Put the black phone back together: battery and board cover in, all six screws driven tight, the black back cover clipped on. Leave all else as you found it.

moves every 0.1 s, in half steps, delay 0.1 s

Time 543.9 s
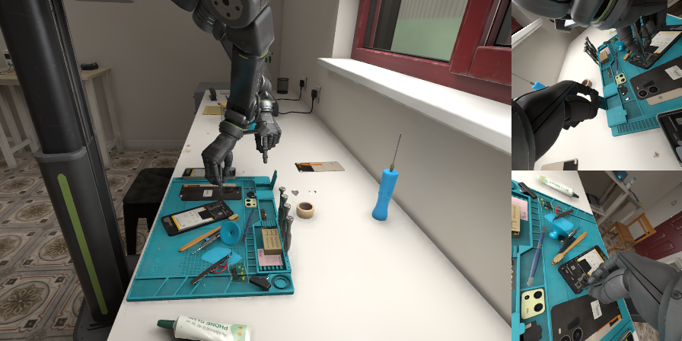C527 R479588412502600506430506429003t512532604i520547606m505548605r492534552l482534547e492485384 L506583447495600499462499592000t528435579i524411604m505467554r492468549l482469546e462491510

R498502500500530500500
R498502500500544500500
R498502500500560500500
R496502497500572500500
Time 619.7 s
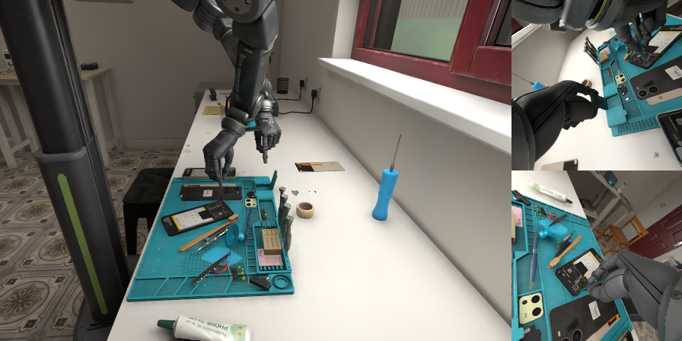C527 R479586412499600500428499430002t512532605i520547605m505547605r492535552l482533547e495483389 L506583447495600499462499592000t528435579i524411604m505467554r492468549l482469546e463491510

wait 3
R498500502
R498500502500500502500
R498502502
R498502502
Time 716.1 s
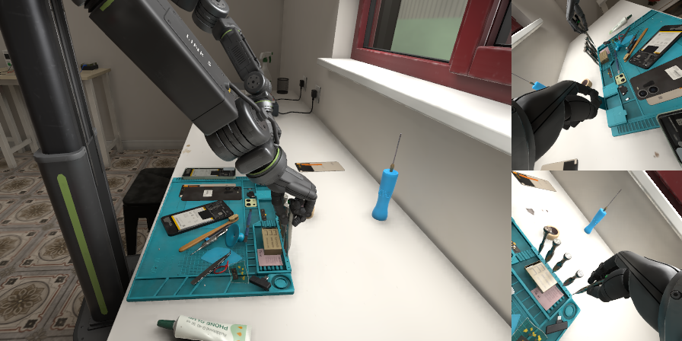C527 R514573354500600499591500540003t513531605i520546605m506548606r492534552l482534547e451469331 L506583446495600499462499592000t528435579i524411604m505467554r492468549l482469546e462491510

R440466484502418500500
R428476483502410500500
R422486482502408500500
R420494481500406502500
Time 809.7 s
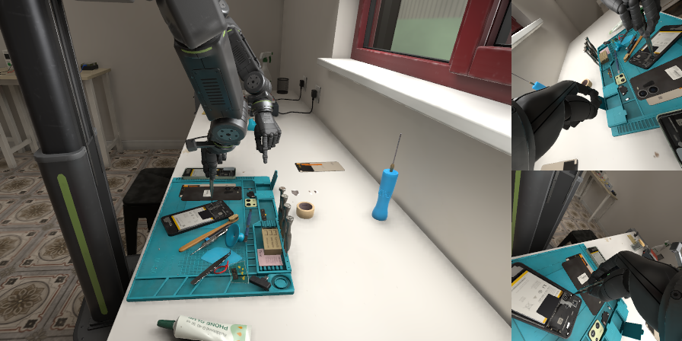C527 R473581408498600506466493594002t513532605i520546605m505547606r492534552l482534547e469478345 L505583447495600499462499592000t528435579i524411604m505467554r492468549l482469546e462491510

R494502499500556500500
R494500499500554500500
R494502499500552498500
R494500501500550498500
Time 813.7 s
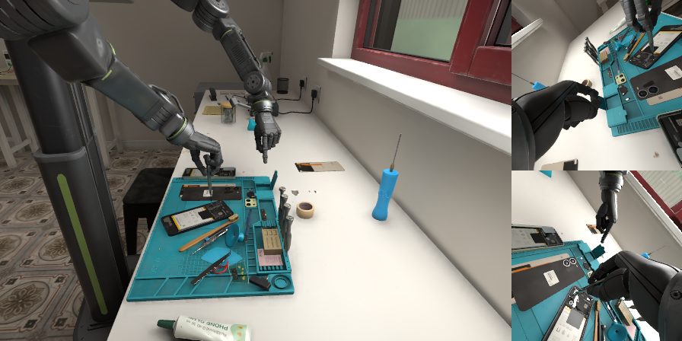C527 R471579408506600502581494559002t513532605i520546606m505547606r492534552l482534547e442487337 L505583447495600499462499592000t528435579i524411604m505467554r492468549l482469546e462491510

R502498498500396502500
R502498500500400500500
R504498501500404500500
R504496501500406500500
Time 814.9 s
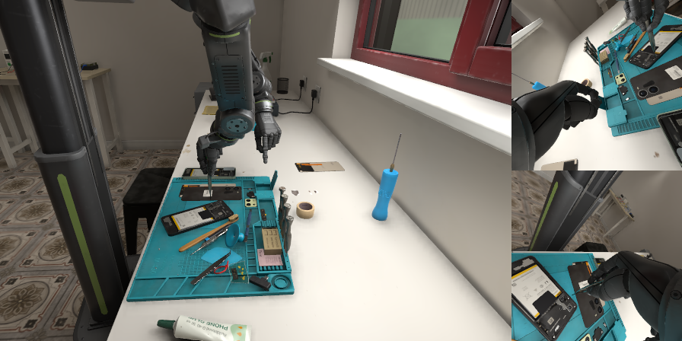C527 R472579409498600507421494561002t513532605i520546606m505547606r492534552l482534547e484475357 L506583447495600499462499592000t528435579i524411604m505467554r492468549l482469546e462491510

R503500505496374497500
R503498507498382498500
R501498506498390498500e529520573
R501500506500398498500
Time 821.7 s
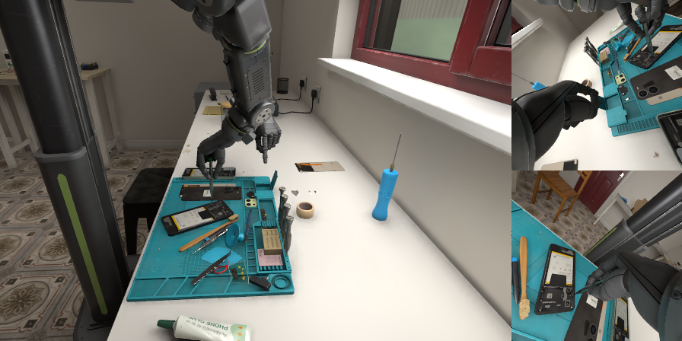C527 R474581408497600503401497514002t512531605i520546605m505547606r492534552l482534547e484481362 L505583446495600499462499592000t528435579i524411604m505467554r492468549l482469546e462491510

R494500497500584500500
R494502497500584500500
R494500499500582500500
R494500499500580498500
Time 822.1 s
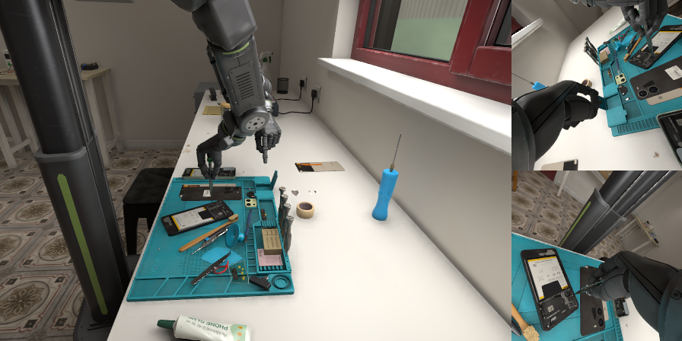C527 R473582408499600504418497557002t512531605i520545605m505547606r492534552l482534547e478480353 L505583446495600499462499592000t528435579i524411604m505467554r492468549l482469546e462491510

R494500501500578498500
R494502501500578500500
R496500501500576500500
R494500501500574500500
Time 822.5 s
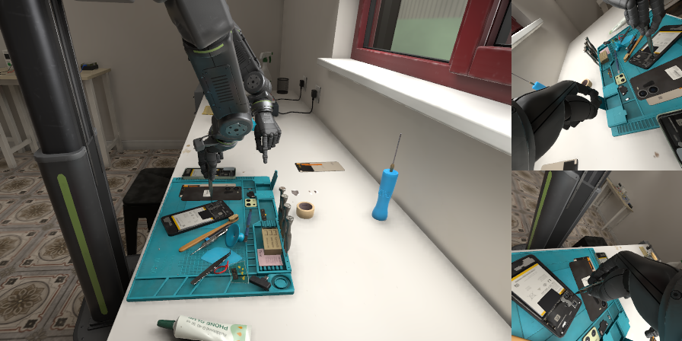C527 R472582408501600504449497586002t512531605i520545605m505547606r492534552l482534547e472478346 L505583447495600499462499592000t528435579i524411604m505467554r492468549l482469546e462491510

R494500499500570500500
R494500501500566500500
R494500501500566498500
R493502503500564498500
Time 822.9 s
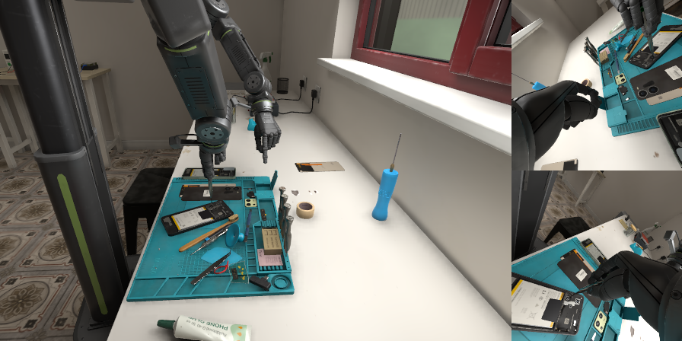C527 R472581408502600503485497599002t512531605i520545605m505547606r492534552l482534547e467477343 L505583447495600499462499592000t528435579i524411604m505467554r492468549l482469546e462491510

R493500503500566498500
R495500503500566500500
R495500505500568500500
R495500503500570500500
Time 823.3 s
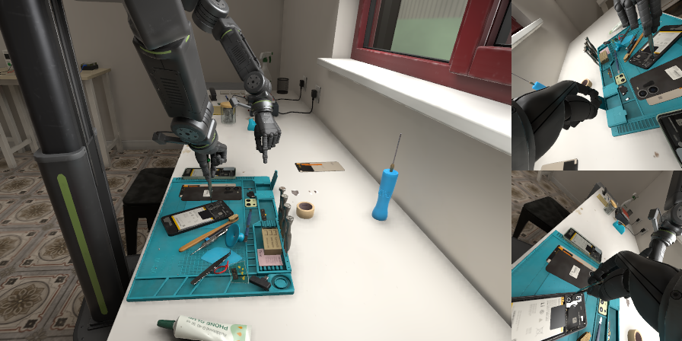C527 R472582408503600502521497598002t512531605i520545605m505547606r492534552l482534547e463478341 L505583447495600499462499592000t528435579i524411604m505467554r492468549l482469546e462491510

R495500503500572500500
R493500503500572500500
R493502505500572500500
R495500505500572500500
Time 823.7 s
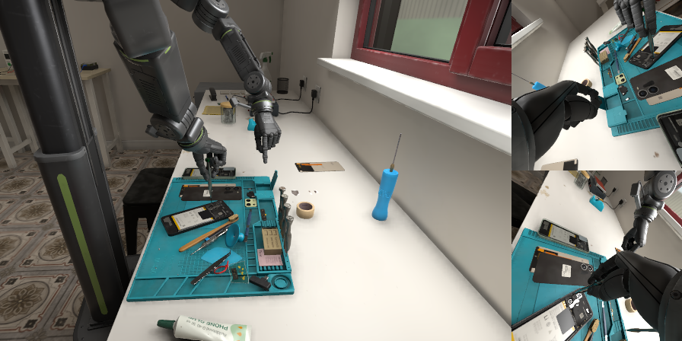C527 R472581408504600501557497582002t512531605i520546605m505547606r492534552l482534547e460482340 L505583447495600499462499592000t528435579i524411604m505467554r492468549l482469546e462491510

R495500505500570500500
R495502503498570500500
R497502506498570498500
R497500504498570498500
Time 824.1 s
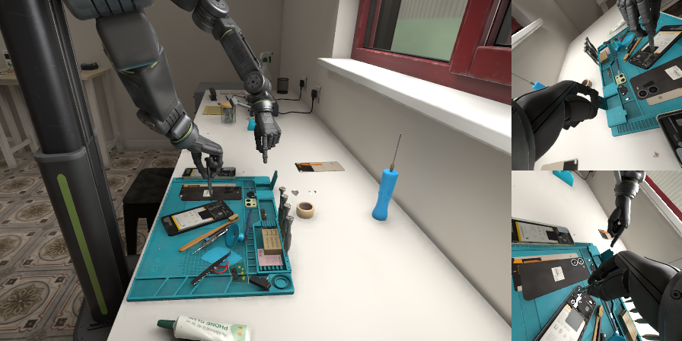C527 R471582409504600499584497555002t512531605i520545605m505547606r492534552l482534547e457487342 L505583447495600499462499592000t528435579i524411604m505467554r492468549l482469546e462491510

R497500506500570498500
R497500504500570500500e489544529
R497500504500566500500
R497502504500560500500
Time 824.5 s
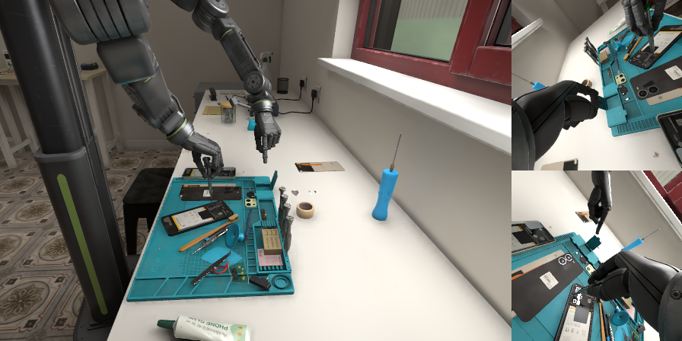C527 R471581409503600498598497519002t512531605i520546605m505547606r492534552l482534547e455494346 L505583446495600499462499592000t528435579i524411604m505467554r492468549l482469546e462491510

R499500504498548500500 L498498502
R497500504498536500500
R498500502498522500500
hold
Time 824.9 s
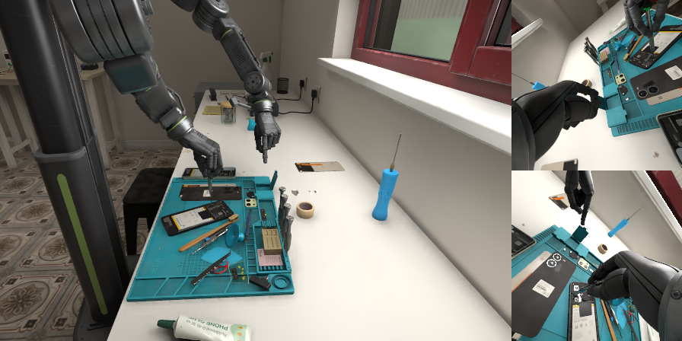C527 R471581410503600497600497493002t512531605i520546605m505547606r492534552l482534547e453498349 L505583447495600499462499592000t528435579i524411604m505467554r492468549l482469546e462491510

hold
hold
hold
R498498502e490502496
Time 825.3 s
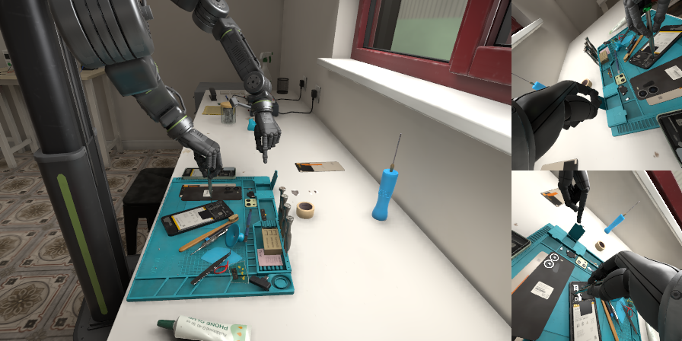C527 R471581410503600496599497490002t512531605i520546605m505547606r492534552l482534547e453499350 L505583447495600499462499592000t528435579i524411604m505467554r492468549l482469546e462491510

R498494502e487502494
R498488502e483500491
R498484502500498500500e487494490
R498486500500482500500
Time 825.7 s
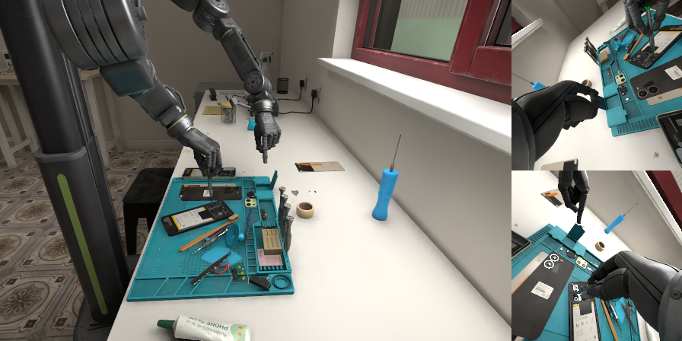C527 R471580410502600496599497490002t513531605i520546605m505547606r492534552l482534547e451499348 L505583447495600499462499592000t528435579i524411604m505467554r492468549l482469546e462491510

R496492499500466498500
R496496499502450498500
R494498497502440500500
R496498497500432500500
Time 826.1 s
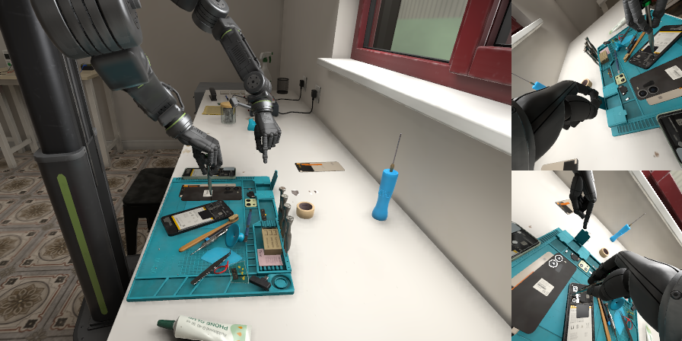C527 R471579409504600498599497513002t513531605i520546605m505547606r492534552l482534547e451494345 L505583447495600499462499592000t528435579i524411604m505467554r492468549l482469546e462491510

R496498497500426500500
R496498497500420500500
R499498496502412500500
R499500494502402500500
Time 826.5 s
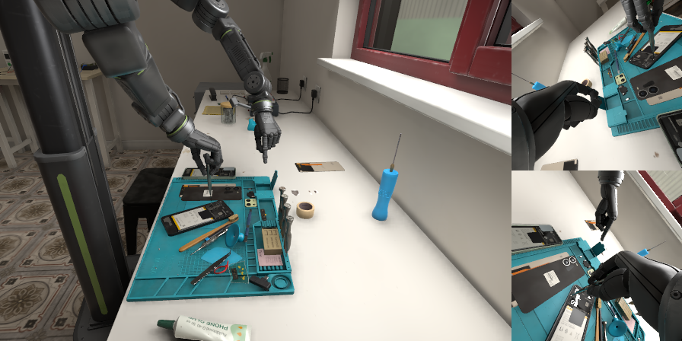C527 R471579409504600499584497553002t513531605i520546605m505547606r492534552l482534547e454486340 L505583447495600499462499592000t528435579i524411604m505467554r492468549l482469546e462491510

R501500494500392500500e533448485
R499500494500384500500
R501498494500376502500
R503498496502370502500
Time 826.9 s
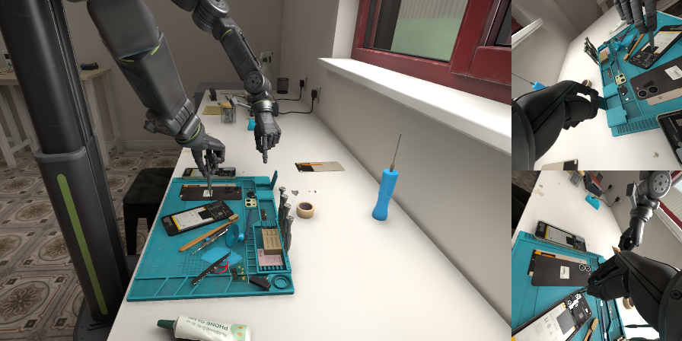C527 R471580408504600502537497593002t513531605i520546605m505547606r492534552l482534547e459479339 L505583446495600499462499592000t528435579i524411604m505467554r492468549l482469546e462491510

R507496497502364502500e600464548
R509496497502360502500
R509498493498356502500
R509498495496356499500e588496583
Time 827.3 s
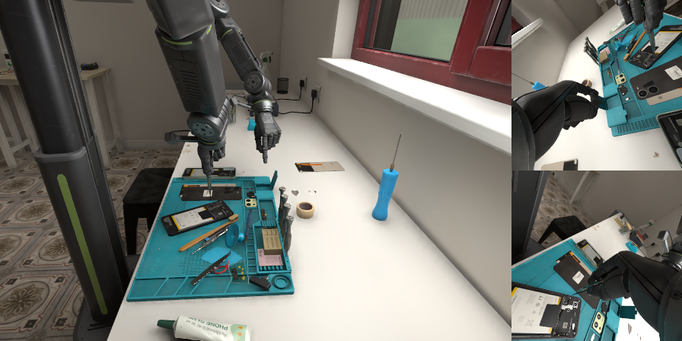C527 R472579408501600506463495593002t513531605i520546605m505547606r492534552l482534547e474475347 L506583447495600499462499592000t528435579i524411604m505467554r492468549l482469546e462491510

R509498497496356499500e570510582
R508498501496360499500e561518587
R507500505496366499500e553524587
R507500507496372499500e547524586
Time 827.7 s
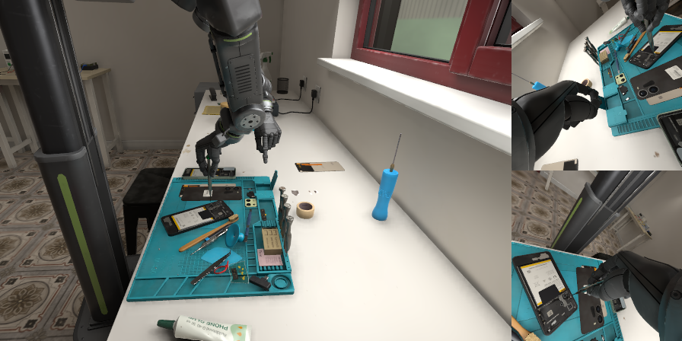C527 R473579408498600504408496540002t513531605i520546605m505547606r492534552l482534547e485476359 L506583447495600499462499592000t528435579i524411604m505467554r492468549l482469546e462491510

R505500509496380499500e543520588
R505498509498388500500e534518580
R501498508498396500500e525518571
R499498508498406500500
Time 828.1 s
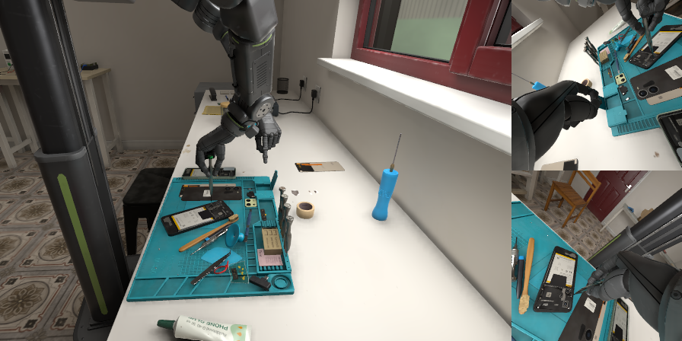C527 R474580408496600501403496477002t513531605i520546605m505547606r492534552l482534547e491479371 L506583447495600499462499592000t528435579i524411604m505467554r492468549l482469546e462491510

R498500510498414498500
R498500510498424498500
R497498508498430498500
R497498508500436500500e516498553
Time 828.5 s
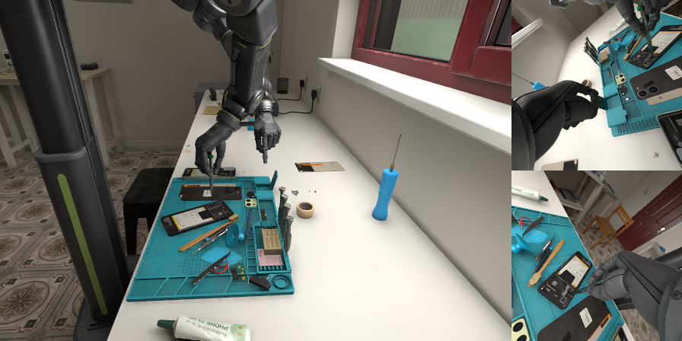C527 R474580409497600499422497437002t513531605i520546605m505547606r492534552l482534547e493481380 L506583447495600499462499592000t528435579i524411604m505467554r492468549l482469546e463491510

R495498505500444500500e514494551
R495498503500460500500
R498498502
hold
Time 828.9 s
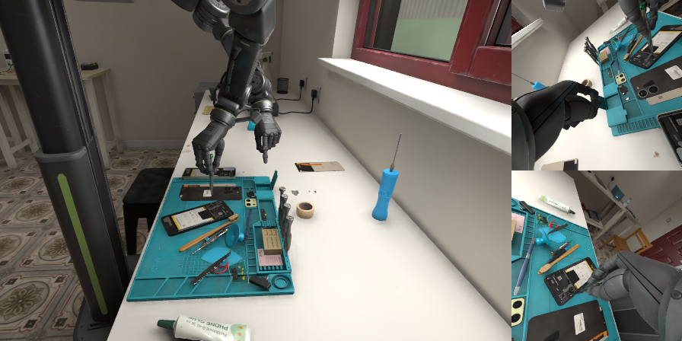C527 R473579410497600498441497419002t513531605i520546605m505547606r492534552l482534547e495480386 L506583447495600499462499592000t528435579i524411604m505467554r492468549l482469546e462491510

hold
hold
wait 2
R496502501
R496506499
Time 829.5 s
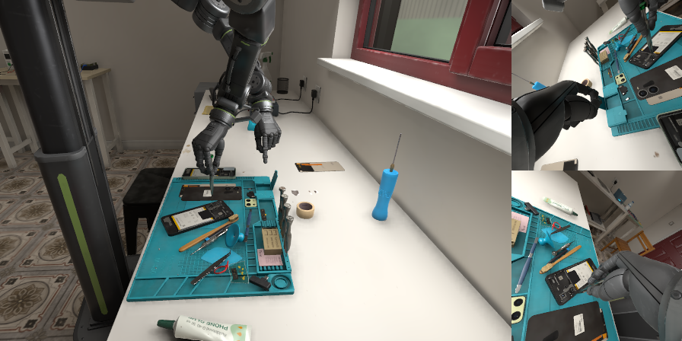C527 R473580410497600498442497419002t513531605i520546605m505547606r492534552l482534547e495480387 L506583447495600499462499592000t528435579i524411604m505467554r492468549l482469546e462491510

R496510499
R498510500
hold
hold
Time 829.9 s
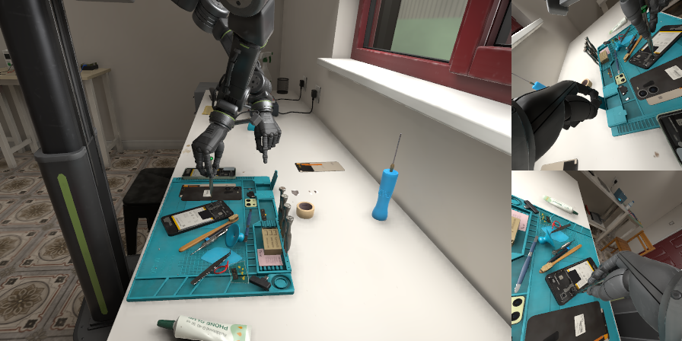C527 R473581410497600498442497419002t513531605i520546605m505547606r492534552l482534547e495481387 L506583447495600499462499592000t528435579i524411604m505467554r492468549l482469546e462491510

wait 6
R498500502
R498502502
hold
R498502502500508500500
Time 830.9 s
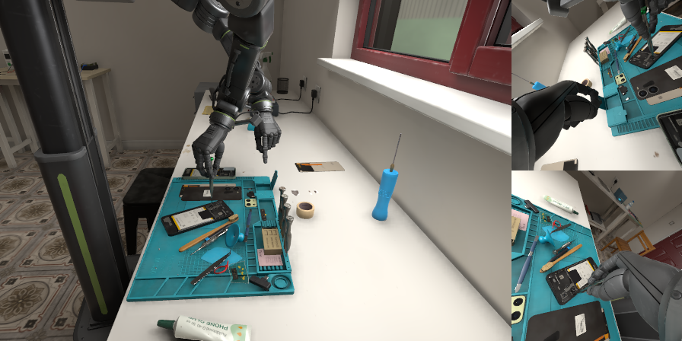C527 R473581410497600498442497419002t513531605i520546605m505546606r492534552l482534547e495481387 L505583447495600499462499592000t528435579i524411604m505467554r492468549l482469546e462491510

R498502500500516500500
R498502498500530500500
R498502498500542500500
R498502498500558500500
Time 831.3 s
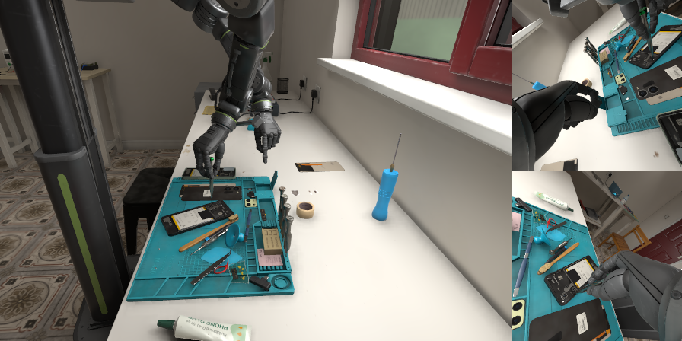C527 R473582410497600498432497427002t512531605i520546605m505547606r492534552l482534547e494481385 L505583447495600499462499592000t528435579i524411604m505467554r492468549l482469546e462491510

R498502498500570500500
R498502498500580500500
R498502498500586500500
R499502496500588500500
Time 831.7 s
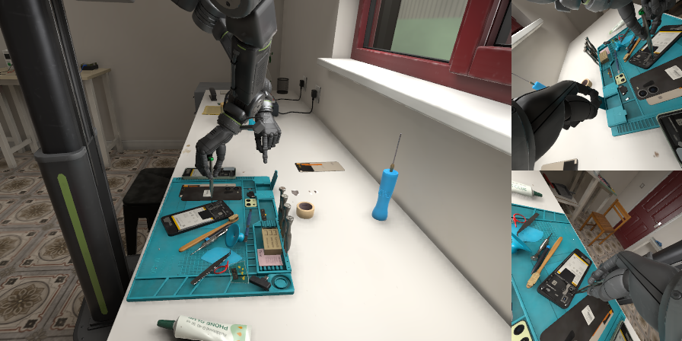C527 R473582409497600499408497460002t512531605i520545605m505547606r492534552l482534547e491481376 L505583447495600499462499592000t528435579i524411604m505467554r492468549l482469546e462491510

R499502496500586500500
R499502496500584500500
R498502498500584500500
R498502498500582500500
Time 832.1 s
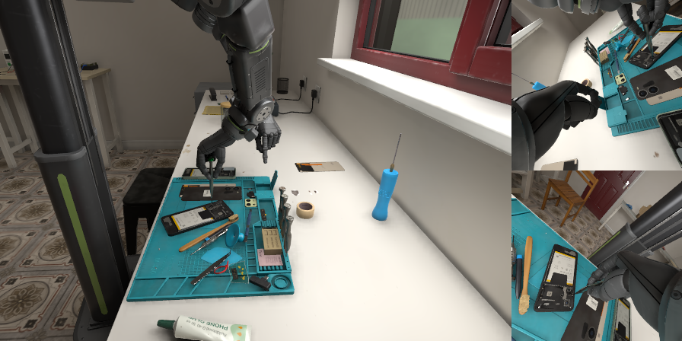C527 R474582409497600501400496506002t512531605i520545605m505547606r492534552l482534547e487481366 L505583447495600499462499592000t528435579i524411604m505467554r492468549l482469546e462491510

R496502497500582500500e468494444
R496502497500580500500
R496500497500580500500
R496500497500578500500
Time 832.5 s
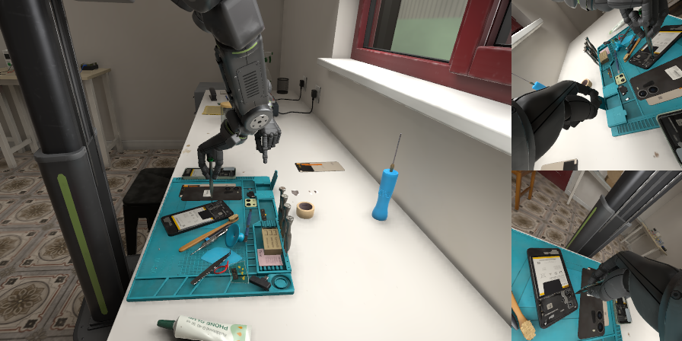C527 R473582408497600502412497548002t512531605i520545605m505547606r492534552l482534547e482480358 L505583447495600499462499592000t528435579i524411604m505467554r492468549l482469546e462491510

R494500497500578500500t503506498i500499499m500498499
R496502497500576498500
R496502499500576498500
R494500499500574498500
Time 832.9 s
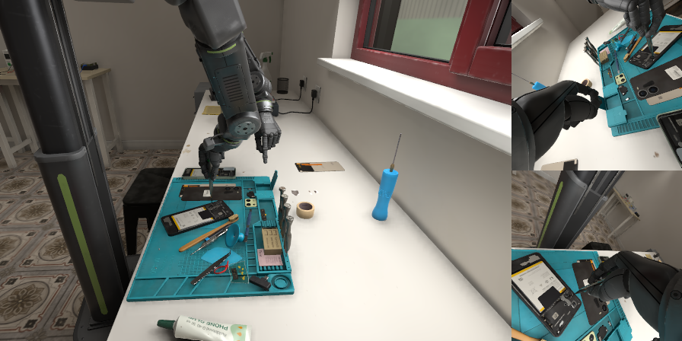C527 R473582408498600503440497580002t513532605i520546605m505547606r492534552l482534547e475479350 L505583447495600499462499592000t528435579i524411604m505467554r492468549l482469546e462491510

R494500499500572500500
R496500499500568500500
R494500499502566500500
R494500501500564498500
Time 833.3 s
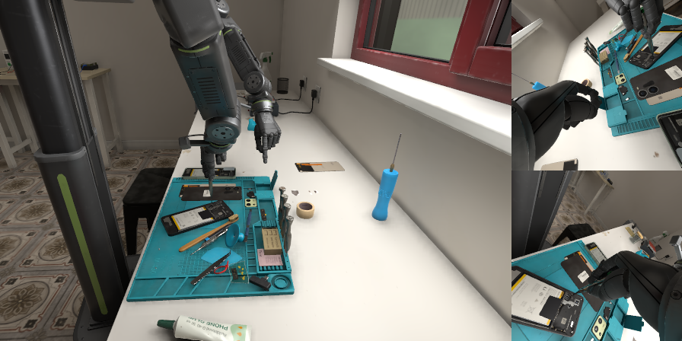C527 R473582408499600503474497596002t513532605i520547605m505547606r492534552l482534547e470478345 L505583447495600499462499592000t528435579i524411604m505467554r492468549l482469546e462491510

R494500501500564498500
R494500501500562498500
R496500501500562500500
R496500501500562500500
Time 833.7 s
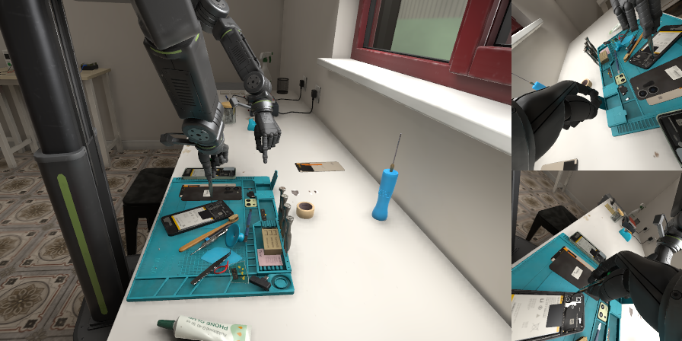C527 R472582408501600503508497600002t513532605i520547605m505547606r492534552l482534547e465478342 L505583447495600499462499592000t528435579i524411604m505467554r492468549l482469546e462491510

R496500501500564500500
R494500501500566500500
R494500501500566500500
R494500501500568498500t501504498m500497499
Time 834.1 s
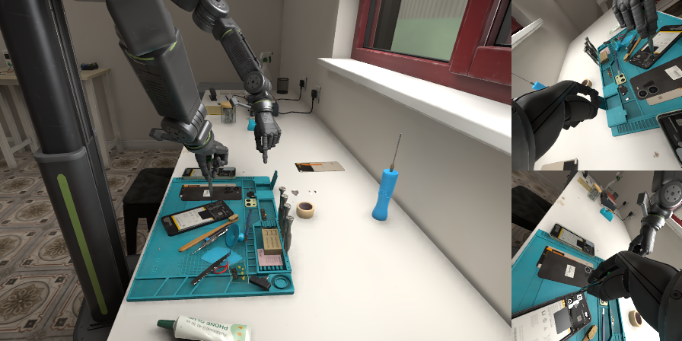C527 R472582408502600503542497591002t513532605i521547605m505547606r492534552l482534547e460480340 L505583447495600499462499592000t528435579i524411604m505467554r492468549l482469546e462491510

R495500503500568498500
R495500503498568500500
R495500503498566500500
R495500503498564500500e490530513
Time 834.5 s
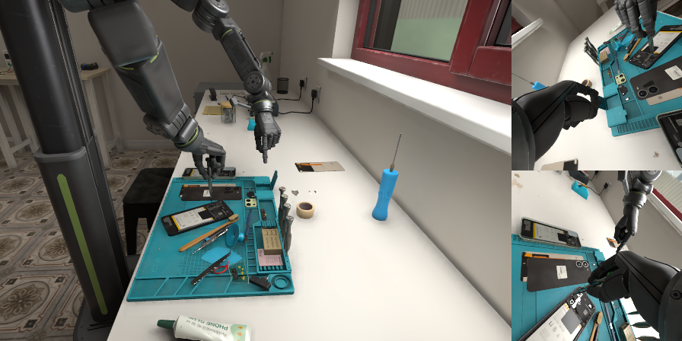C527 R472582408503600502572497569002t513532604i520547605m505546605r492534552l482534547e456484340 L505583447495600499462499592000t528435579i524411604m505467554r492468549l482469546e462491510

R495500503500564500500
R495500503500566498500
R495500503500566498500
R495500503498562500500
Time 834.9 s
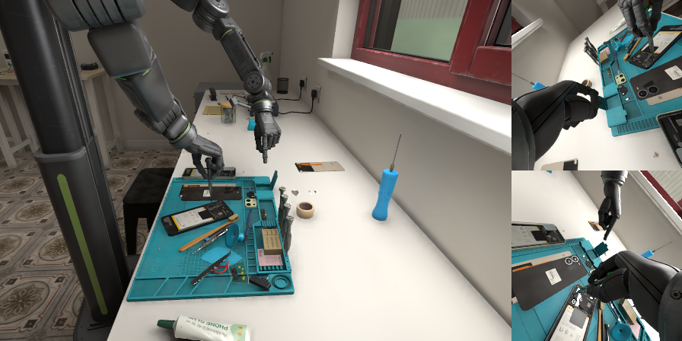C527 R472582409503600501592497539002t514532604i520547605m505546605r492534552l482534547e454490342 L505583447495600499462499592000t528435579i524411604m505467554r492468549l482469546e462491510

R497500504498556500500
R497500504498544500500
R497500504500534500500
hold
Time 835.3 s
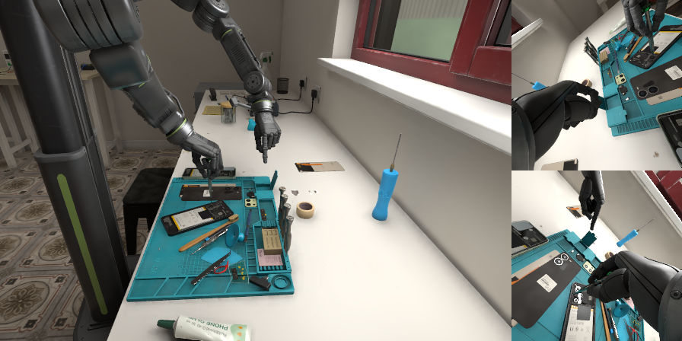C527 R471582409503600500599497512002t514532604i520547605m505546605r492534552l482534547e452495345 L505583447495600499462499592000t528435579i524411604m505467554r492468549l482469546e462491510

R498500502500510500500
hold
hold
hold
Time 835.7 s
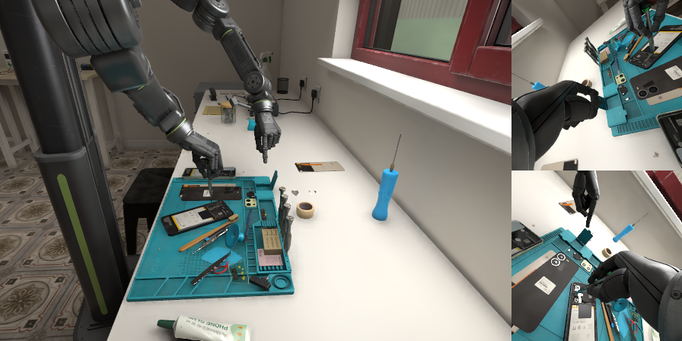C527 R471582409503600500600497508002t514532604i520547605m505546605r492534552l482534547e451495346 L505583447495600499462499592000t528435579i524411604m505467554r492468549l482469546e462491510

Rt499505499i499497499
hold
hold
hold
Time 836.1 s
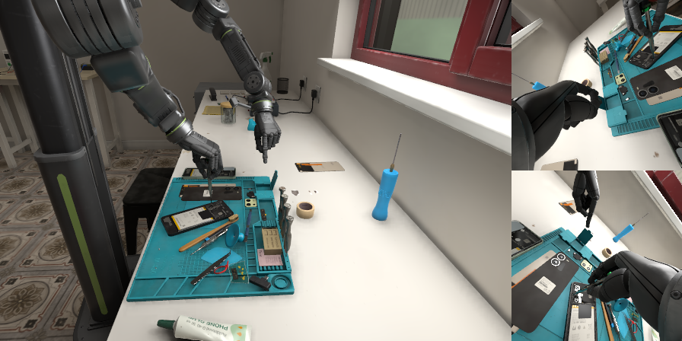C527 R471582409503600499600497508002t513532604i520546605m505546605r492534552l482534547e451495346 L505583447495600499462499592000t528435579i524411604m505467554r492468549l482469546e462491510

hold
hold
hold
hold
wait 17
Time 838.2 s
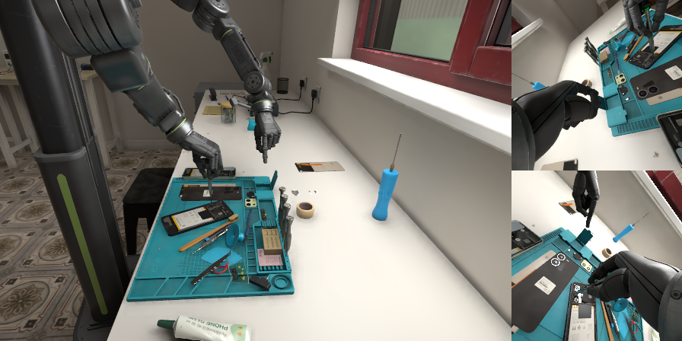C527 R471582409503600499600497508002t513532604i520546605m505546605r492534552l482534547e451495346 L505583447495600499462499592000t528435579i524411604m505467554r492468549l482469546e462491510

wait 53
R498496502
R498492502
R498488502
R498484502500498500500e509490495
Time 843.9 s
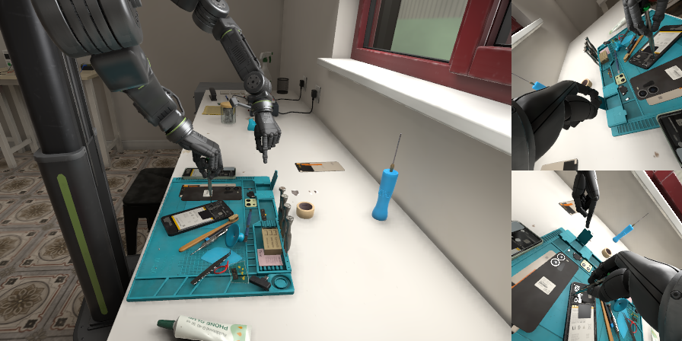C527 R471581409503600499600497508002t513532605i520546605m505546606r492534552l482534547e451495345 L505583447495600499462499592000t528435579i524411604m505467554r492468549l482469546e462491510

R496486499500482498500e512480490
R496492499500464498500
R496496497500448500500
R496498497500438500500
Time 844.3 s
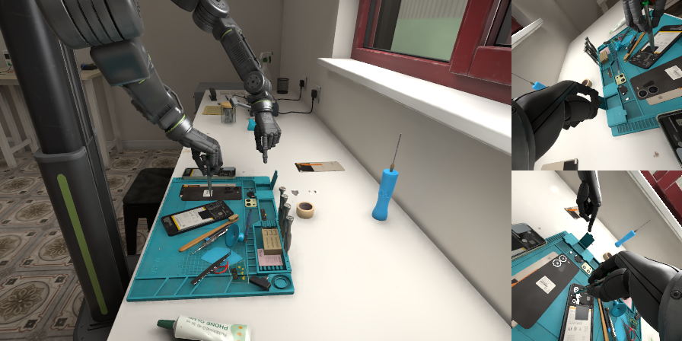C527 R471580409504600500597496523002t513532605i520546605m505546606r492534552l482534547e453491343 L505583447495600499462499592000t528435579i524411604m505467554r492468549l482469546e462491510

R498498498500430500500
R498498498500424500500
R501500496500414500500
R501500496500404500500
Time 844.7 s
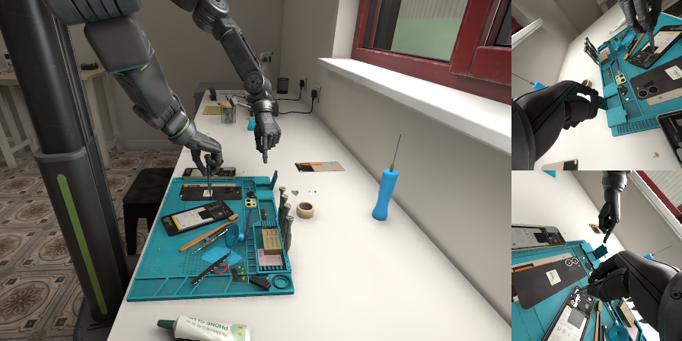C527 R471580408503600501580497560002t513532605i520546605m505546606r492534552l482534547e455485340 L505583447495600499462499592000t528435579i524411604m505467554r492468549l482469546e462491510

R501498496500394500500
R501498496500386500500
R502498498500376500500
R504498501502368500500
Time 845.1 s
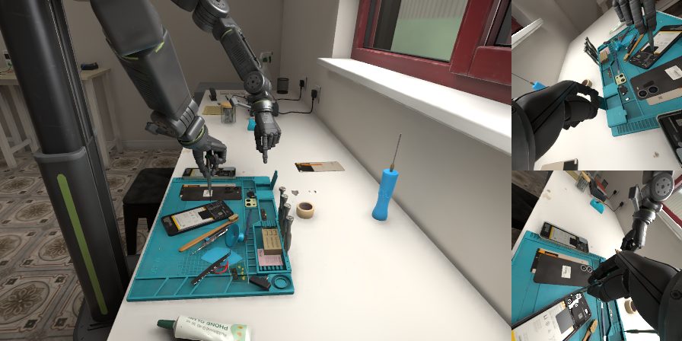C527 R471580408502600502531497595002t513532605i520546605m505546606r492534552l482534547e461478339 L505583447495600499462499592000t528435579i524411604m505467554r492468549l482469546e462491510

R506496501502360502500e600472556
R508498499500356502500
R507498495496352501500
R507500497496352499500
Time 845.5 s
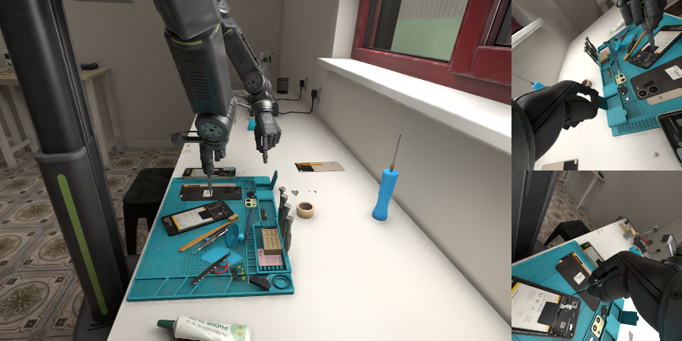C527 R472580409499600505455495589002t513532605i520546605m505546606r492534552l482534547e476475348 L506583447495600499462499592000t528435579i524411604m505467554r492468549l482469546e462491510

R506498499496354499500e573512590
R506498503498358500500t501505499
R505498505498364500500e551522589
R503500507498370500500
